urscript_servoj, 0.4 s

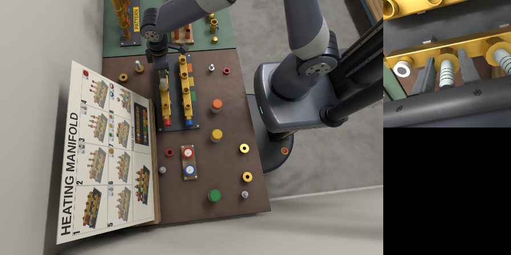R joints 11 45 80 0 55 164, 543 -97 108, -1 0 -100, -7 100 0, 35. Torso joints 519. Base. Camera 507 369 801, -6 -31 -95, -99 12 3
servoj([0.1988, 0.7913, 1.3988, 0.0002, 0.9587, 2.8682])
rq_move(174)
set_torso([0.519])
set_base([0.000, 0.000, 0.0000])

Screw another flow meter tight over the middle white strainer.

servoj([0.1978, 0.7932, 1.3963, -0.0004, 0.9602, 2.8529])
rq_move(141)
set_base([0.000, 0.000, 0.0001])
